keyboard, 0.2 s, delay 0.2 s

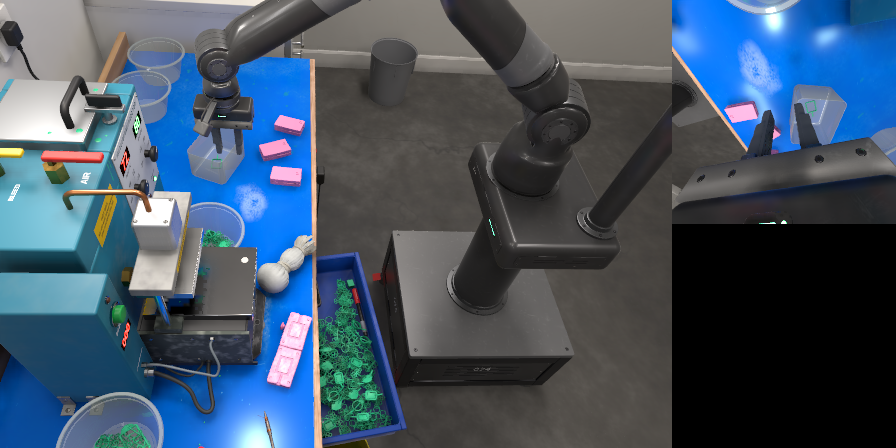R -170 726 779, 0 100 4, -100 0 0, 31. Camera 856, 6 78 63, 100 -8 0

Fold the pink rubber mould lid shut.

> d28 s37 i1 e1
